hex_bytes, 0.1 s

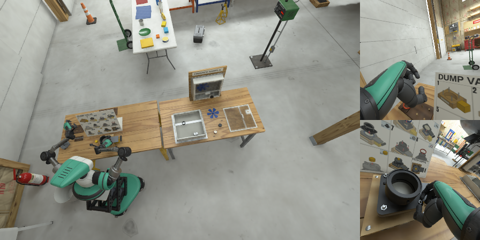R -908 1694 574, -12 98 14, 43 -8 90, 6, tips 18 32 105, 18 63 107, 7 43 74, -10 40 66, -21 39 60. L -1244 1485 747, -11 72 68, 71 54 -45, 13, tips 17 -27 106, 17 -67 108, 7 -44 74, -10 -40 66, -21 -39 60. Base. Camera 1757, -6 89 45, 100 7 0

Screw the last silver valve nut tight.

7FF80580481F80D770EC5800800800800800800800800800800800800800800800800800800800800800DC7800800800800800800800800800800800800800800800800800800
